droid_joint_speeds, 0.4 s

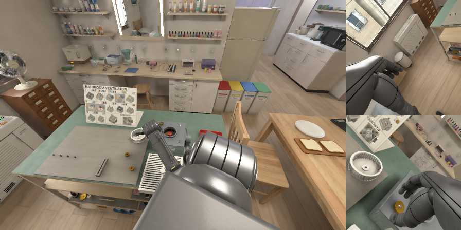R joints 3 4 28 108 -16 -81 31, 418 -453 146, 1 1 -100, 49 -87 0, 38, tips 13 14 104, 20 64 105, 5 65 105, -8 34 55, -18 33 50. L joints -57 73 75 129 79 -75 23, 384 416 420, 0 0 -100, -100 0 0, 81, tips 13 10 103, 18 -89 104, 3 -90 105, -11 -90 102, -24 -88 86. Torso joints 880. Base. Head -62 42. Camera 91 -73 758, 34 -66 -67, -89 -46 0

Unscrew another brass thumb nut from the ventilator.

[0.17, -0.13, 0.22, -0.06, -0.19, 0.01, -0.09, 0.53, 0.000, 0.000, 0.000, 0.000, 0.000, 0.000, 0.000, 0.000, 0.000, 0.000, 0.000, 0.000, 0.000, 0.000, 0.000, 0.00, 0.00, 0.00, 0.00, 0.00, 0.00, 0.00, 0.00, 0.000, 0.000, 0.000, 0.000, 0.000, 0.000, 0.000, 0.000, 0.000, 0.000, 0.000, 0.000, 0.000, 0.000, 0.000, -0.001, 0.000, 0.000, 0.000, 0.00, 0.00]
